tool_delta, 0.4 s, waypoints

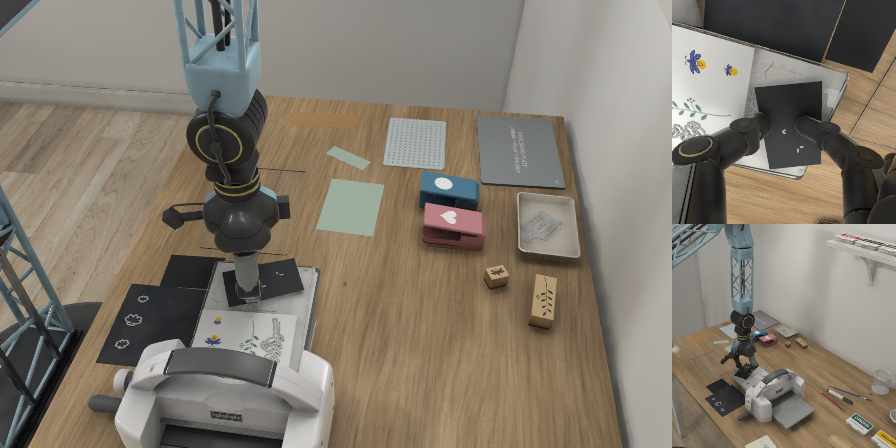R -137 718 617, -1 100 -1, -12 1 99, 24, tips 0 -25 176, 30 122 159, 0 23 177, -30 121 160. Camera 1557, -1 70 71, 100 1 0

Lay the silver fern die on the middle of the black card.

R503499501500500500501t500500500i500500500m500500500r500500499
